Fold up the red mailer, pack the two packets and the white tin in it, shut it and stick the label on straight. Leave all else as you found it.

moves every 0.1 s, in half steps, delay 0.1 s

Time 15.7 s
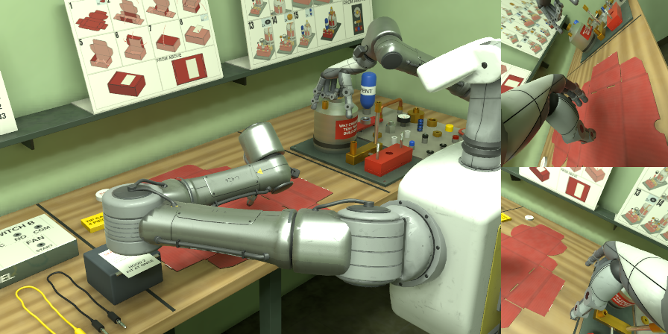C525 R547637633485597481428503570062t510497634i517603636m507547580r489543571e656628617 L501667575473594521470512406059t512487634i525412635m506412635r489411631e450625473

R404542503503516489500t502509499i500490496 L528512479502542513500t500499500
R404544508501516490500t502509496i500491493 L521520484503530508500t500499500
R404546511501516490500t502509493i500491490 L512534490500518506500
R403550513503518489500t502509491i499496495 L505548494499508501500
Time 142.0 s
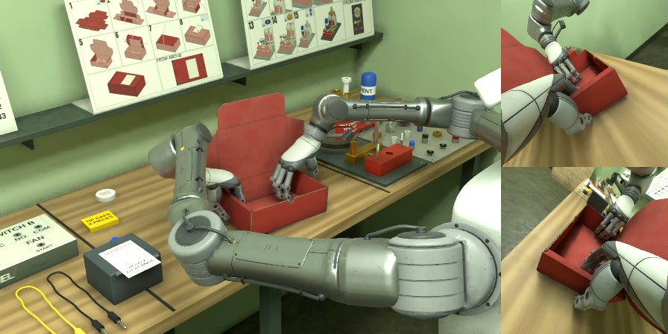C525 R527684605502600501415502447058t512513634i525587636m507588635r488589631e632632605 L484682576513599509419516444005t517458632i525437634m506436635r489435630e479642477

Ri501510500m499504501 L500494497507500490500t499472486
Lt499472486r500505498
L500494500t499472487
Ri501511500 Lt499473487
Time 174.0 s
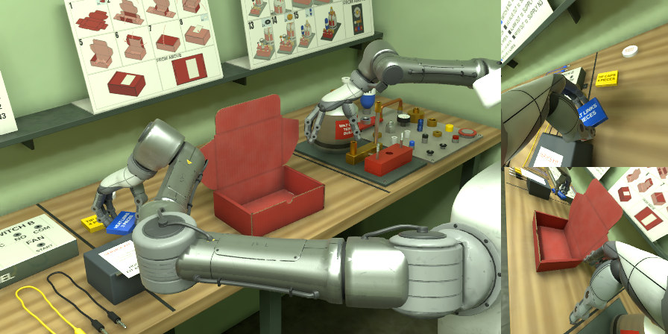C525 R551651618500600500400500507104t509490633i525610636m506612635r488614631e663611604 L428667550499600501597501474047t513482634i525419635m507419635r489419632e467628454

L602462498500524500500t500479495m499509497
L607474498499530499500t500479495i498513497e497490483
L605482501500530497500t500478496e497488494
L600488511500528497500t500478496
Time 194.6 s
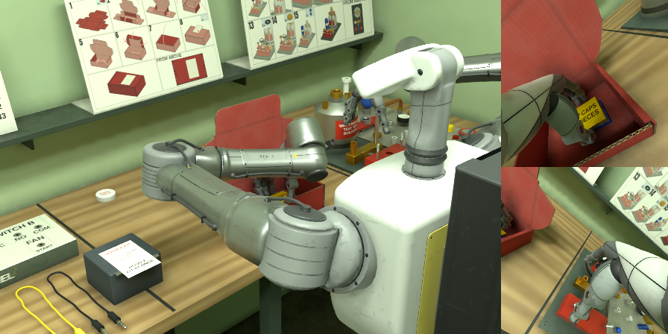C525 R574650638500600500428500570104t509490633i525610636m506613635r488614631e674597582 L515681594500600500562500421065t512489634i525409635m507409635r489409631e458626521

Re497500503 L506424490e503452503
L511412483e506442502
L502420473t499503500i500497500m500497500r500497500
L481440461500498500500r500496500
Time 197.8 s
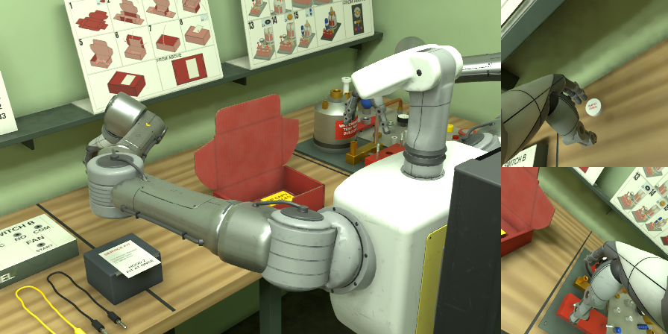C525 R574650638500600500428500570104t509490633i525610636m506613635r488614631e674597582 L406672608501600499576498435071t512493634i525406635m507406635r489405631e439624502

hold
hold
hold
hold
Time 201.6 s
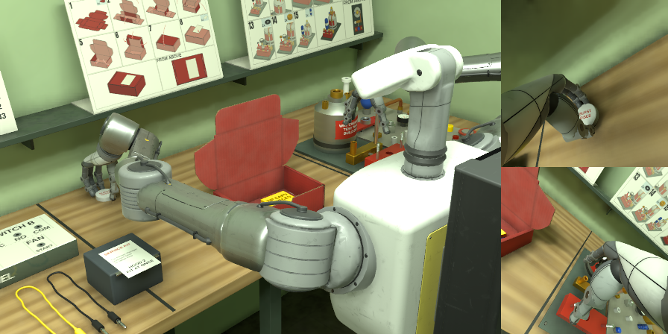C525 R574650638500600500428500570104t509490633i525610636m506613635r488614631e674597582 L400685614500600500577500436044t514480634i526421635m507419635r489427631e448632512

Lt501478495
Lt501478495
Lt501479495
L504494495t501479495
L509468486t501479496
L515440476t501479496e469466469
L525432464t501478496e459462455
L534438453t501478496e457466446
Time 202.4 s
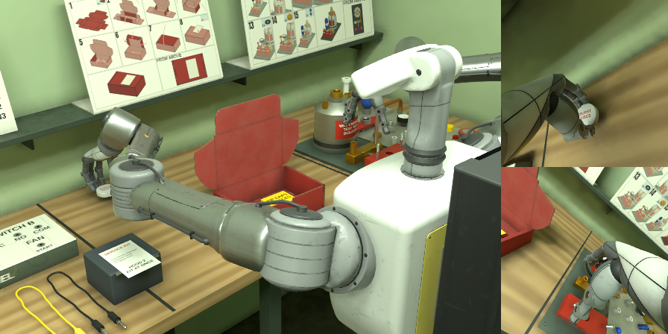C525 R574650638500600500428500570104t509490633i525610636m506613635r488614631e674597582 L402680612499600500577501436044t514480634i526421635m507419635r489427631e444628508

L541448445t501478495
L544456441t501478495
L546462439t501478495
L548464436t501478495
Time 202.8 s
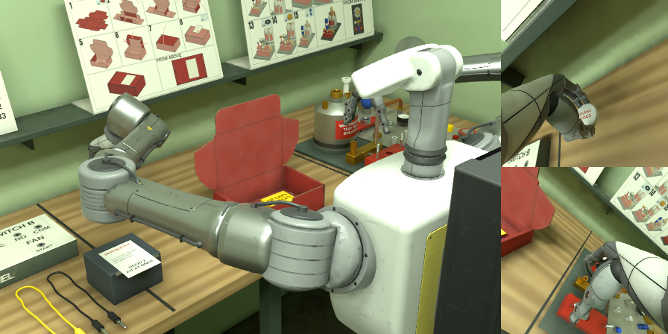C525 R574650638500600500428500570104t509490633i525610636m506613635r488614631e674597582 L410668602499600501577501436044t514480634i526421635m507419635r489427631e434622494

L553468430t501478495e474476444
L558472424498502496500t501478495
L562474419498504496500t501478495
L563474415t501478495
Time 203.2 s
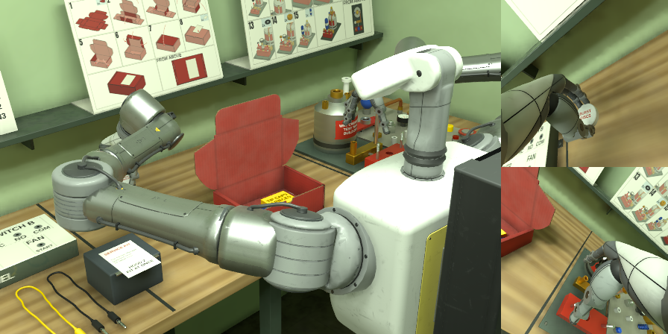C525 R574650638500600500428500570104t509490633i525610636m506613635r488614631e674597582 L422662587499600501576501435044t514480634i526421635m507419635r489427631e427618481

L565474413498504499500t501478495
L567476413t501478495e487478444
L567476413497504497500t501478495e491474451
L566476415497504497500t501478495e493476452
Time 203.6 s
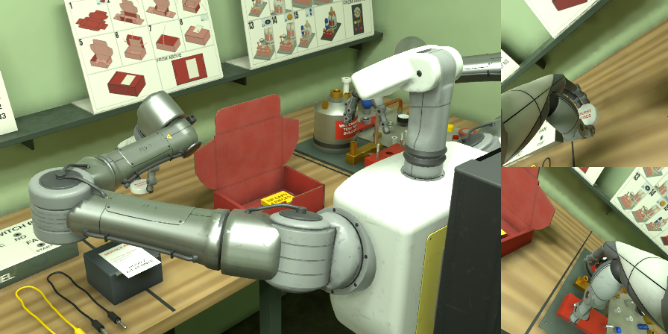C525 R574650638500600500428500570104t509490633i525610636m506613635r488614631e674597582 L436657569499600502575502434044t514480634i526421635m507419635r489427631e423614467

L565478413497504497500t501478495e496478455
L562478419t501478495e496476458
L539486447497502497500t501478495
Lt501478495i498513497
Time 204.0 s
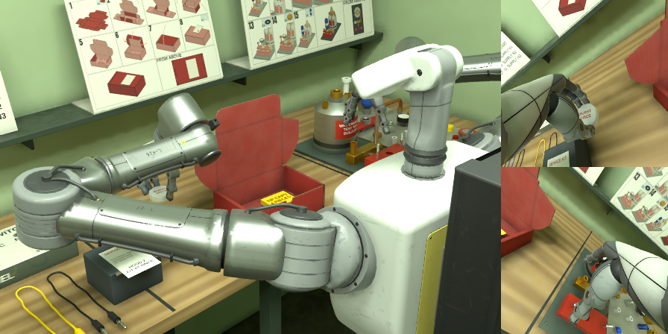C525 R574650638500600500428500570104t509490633i525610636m506613635r488614631e674597582 L450652551500600502573501432044t514480634i526421635m507419635r489427631e422609456

L501498498t501478495
L500498500t501478496
Lt501478496
Lt500478495
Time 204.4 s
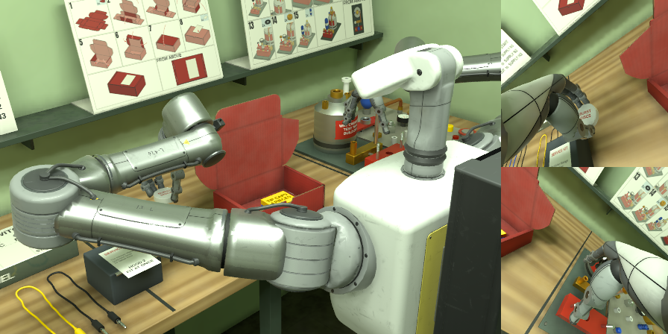C525 R574650638500600500428500570104t509490633i525610636m506613635r488614631e674597582 L451652549500600500573500431044t514480634i525421635m507419635r489427631e422608455

L501496496t500478495
L499496494t500478495
Lt500478495
Lt500478495
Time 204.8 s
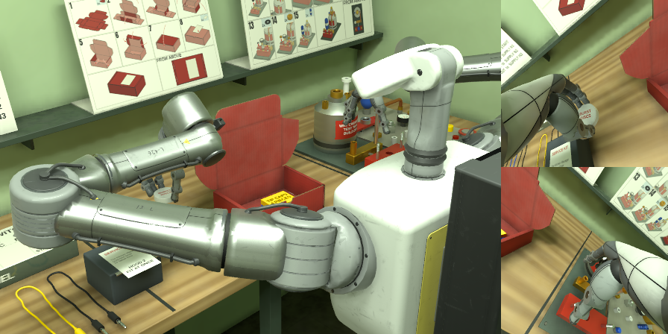C525 R574650638500600500428500570104t509490633i525610636m506613635r488614631e674597582 L451651549500600500573500431044t514480634i525421635m507419635r489427631e422608455

Lt500478495
Lt500478495
Lt500478495 B498498500
Lt500478495 B491491500
Lt500478495 B480482499
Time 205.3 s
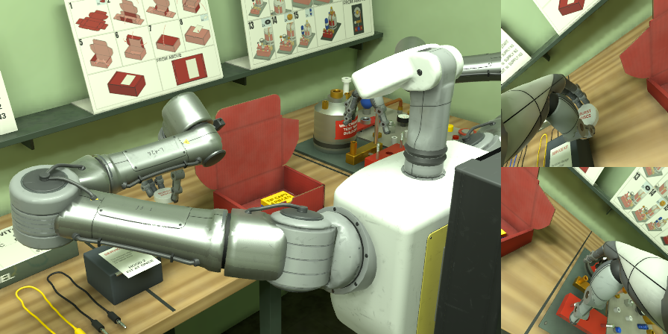C525 R575650638500600500428500570104t509490633i525610636m506613635r488614631e674597582 L452652549501600500573500431044t514480634i525421635m507419635r489427631e422608454

Lt500478495 B469473499
L511492496500500503500t500478495 B462466498
Lt500478495 B459462498
Lt500478495 B458462498
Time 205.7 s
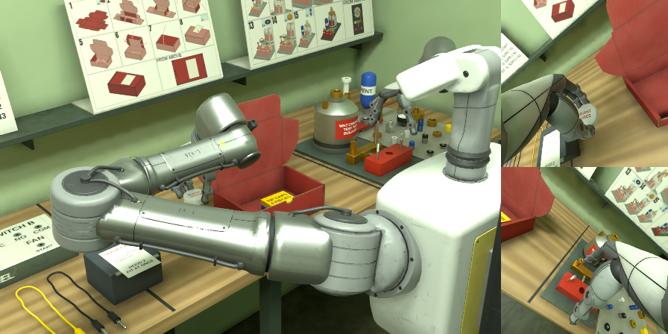C525 R595650634500600500429500570104t509490633i525610636m506613635r488614631e691596578 L471651545500600500572500431044t514480634i525421635m507419635r489427631e438608452

Lt500478495 B461465499
Lt500478495 B468471499
Lt500478495 B477479499
Lt500478495 B488489499
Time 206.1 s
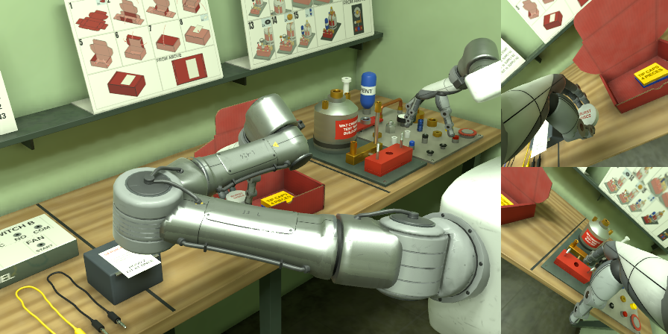C525 R616650631500600500429500570104t509490633i525610636m506613635r488614631e713597575 L493651543500600500572500431044t514480634i525421635m507419635r489427631e460608449

Lt500478495
Lt500478495
Lt500478495
Lt500478495
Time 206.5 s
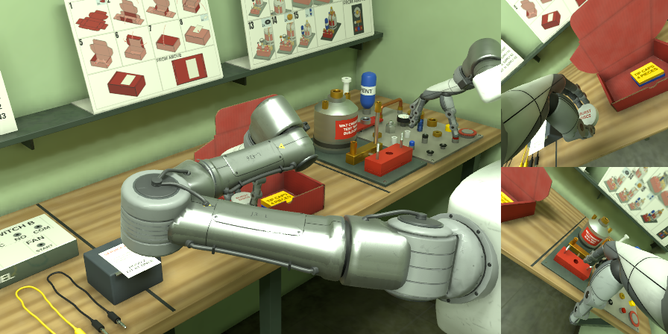C525 R617650631500600500429500570104t509490633i525610636m506613635r488614631e717597575 L494652543500600500572500431044t514480634i525421635m507419635r489427631e464608449

Lt500478495
L501496498t500478495
Lt500478495
Lt500478495
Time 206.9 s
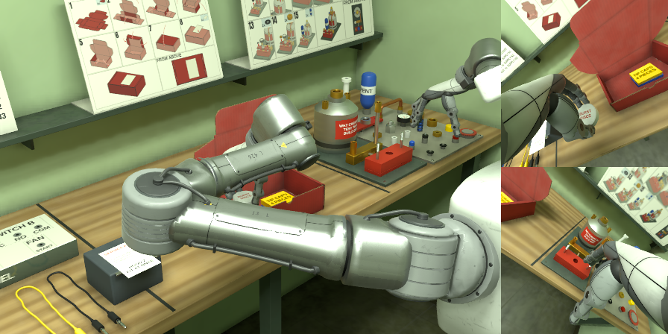C525 R619650631500600500429500571104t509490633i525610636m506613635r488614631e717597574 L495651543500600500572500431044t514480634i525421635m507419635r489427631e464608449

Lt499478495
Lt499478495
L504504524500502500500t499478495
L509514564500508500500t499478495
L515520590500510500500t499478495
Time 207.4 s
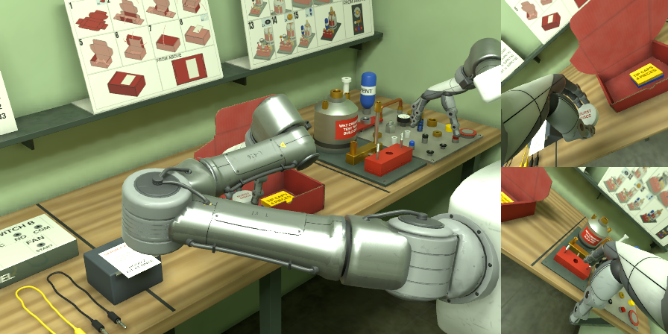C525 R618650630500600500429500571104t509490633i525610636m506613635r488614631e717597574 L495651545500600500572500430044t514480634i525421635m507419635r489427631e464609451

L515522595502512501500t499478495
L515522595502512501500t499478495
L515522592503510500500t499478495
L511534579503508500500t499478495e524526566
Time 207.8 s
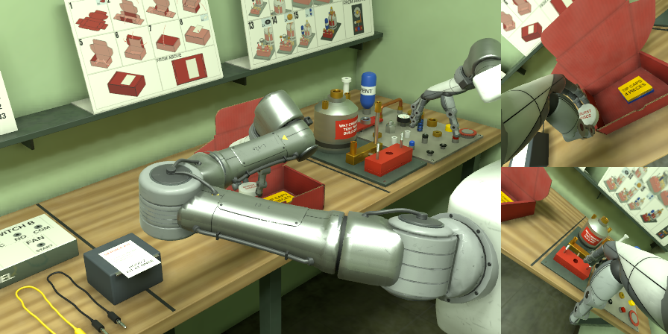C525 R618650631500600500429500571104t509490633i525610636m506613635r488614631e717597574 L498656565500600499565499424044t514480634i525421635m507419635r489427631e468614469

L501548558503506500500t499478495e519528546
L496560536t499478495
L493572518t499478495
L492574506t499478495
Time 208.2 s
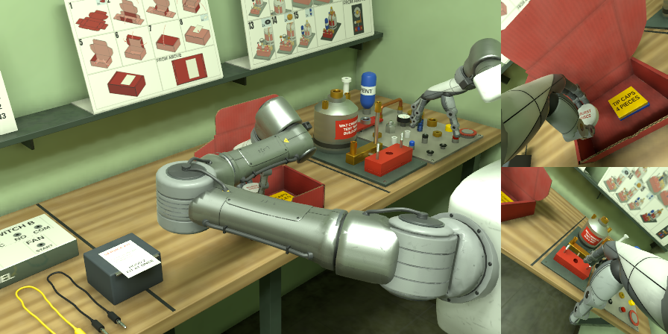C525 R618650631500600500429500571104t509490633i525610636m506613635r488614631e717597574 L499666579500600499562499422044t514480634i525421635m507419635r489427631e472620480

L496570502t499478495
L497556500t499478495
L498540499502502501500t499478495
L500522497t499478495
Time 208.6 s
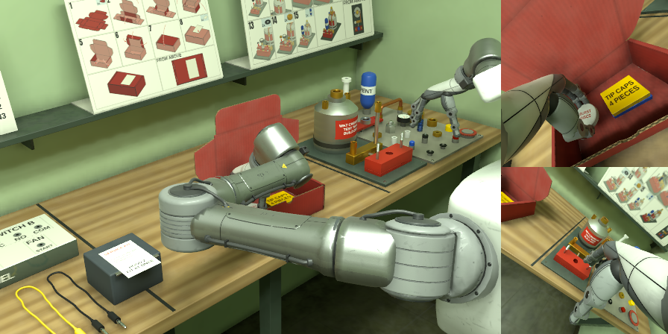C525 R618650631500600500429500571104t509490633i525610636m506613635r488614631e717597574 L498681581500600499562499422044t514480634i525421635m507419635r489427631e472629480

L500508497t499478495
Lt499478495
L500498497t499478495
Lt499479496i498512498
Lt499490498i499506499m500504499
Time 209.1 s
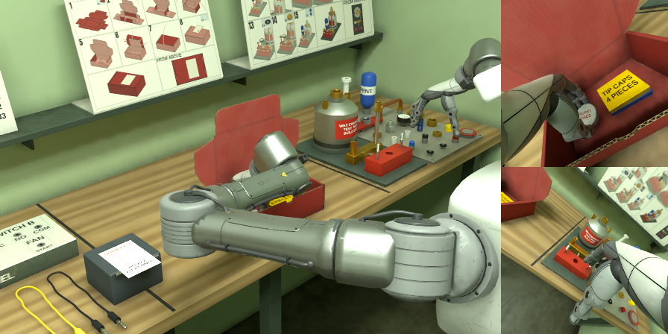C525 R618650631500600500429500571104t509490633i525610636m506613635r488614631e717597574 L498684581500600500561500421044t514480634i525421635m507419635r489427631e472631480

Lt500501500i501500500m500500501
Li500499500m500499500r500499500
hold
Lt500500499i500499500m500499499r500498500
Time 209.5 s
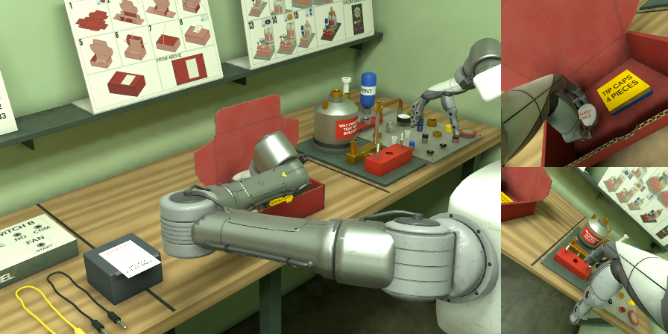C525 R618650631500600500429500571104t509490633i525610636m506613635r488614631e717597574 L498684581500600500561500421047t513482634i526420636m507418636r489427631e472631480

Lt500501500i500499500m500498500r500498500
Lt499505500i500494500m500495500r500494500
Lt499506500i500493500m500494500r500489500
Lt499503500m500496500r500487500
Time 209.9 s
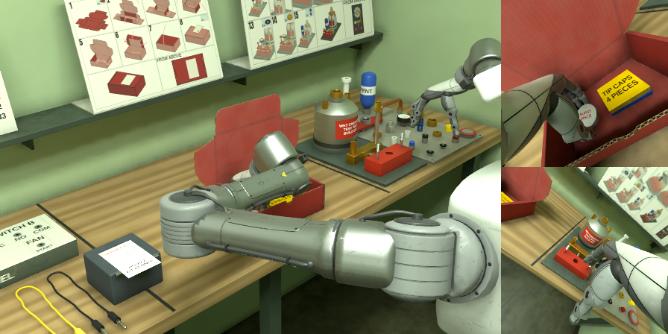C525 R618650631500600500429500571104t509490633i525610636m506613635r488614631e717597574 L498684581500600500561500421052t513484634i525417636m507415636r489423632e472631480

hold
Li499499500r500496500
hold
hold
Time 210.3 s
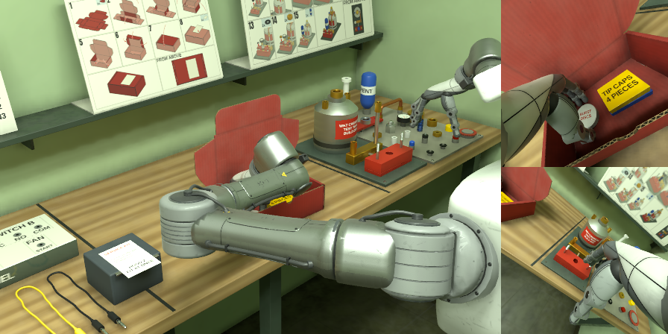C525 R618650631500600500429500571104t509490633i525610636m506613635r488614631e717597574 L498684581500600500561500421060t512487634i525412636m507411636r489411632e472631480

hold
hold
L500500497
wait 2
L500476497e501482506
L501442496e499462504
